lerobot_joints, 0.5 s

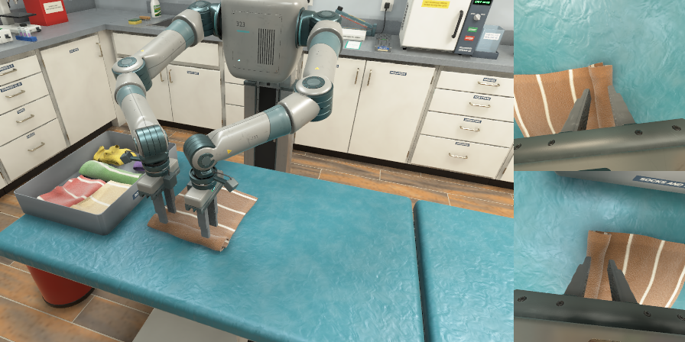R joints 76 11 -89 57 82 -84 -41, 720 -67 56, -8 0 -100, -100 4 8, 34. L joints 78 11 -94 55 86 -81 -47, 730 75 56, -6 0 -100, 100 -5 -6, 36. Torso joints 696. Base. Camera 1352 409 724, -79 -25 -56, -32 95 3
{"right_j1.pos": 75.6, "right_j2.pos": 10.6, "right_j3.pos": -88.7, "right_j4.pos": 56.8, "right_j5.pos": 81.6, "right_j6.pos": -84.1, "right_j7.pos": -41.2, "right_grip.pos": 27, "left_j1.pos": 77.9, "left_j2.pos": 10.8, "left_j3.pos": -93.8, "left_j4.pos": 55.5, "left_j5.pos": 85.9, "left_j6.pos": -80.5, "left_j7.pos": -47.4, "left_grip.pos": 28, "t1.pos": 696.2, "forward.pos": 0.0, "left.pos": 0.0, "turn_left.pos": 0.0}

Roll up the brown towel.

{"right_j1.pos": 75.5, "right_j2.pos": 2.7, "right_j3.pos": -87.5, "right_j4.pos": 37.0, "right_j5.pos": 84.5, "right_j6.pos": -86.8, "right_j7.pos": -52.0, "right_grip.pos": 27, "left_j1.pos": 77.2, "left_j2.pos": 4.0, "left_j3.pos": -92.5, "left_j4.pos": 38.2, "left_j5.pos": 88.4, "left_j6.pos": -83.3, "left_j7.pos": -59.4, "left_grip.pos": 28, "t1.pos": 696.3, "forward.pos": 0.0, "left.pos": -0.2, "turn_left.pos": 0.0}
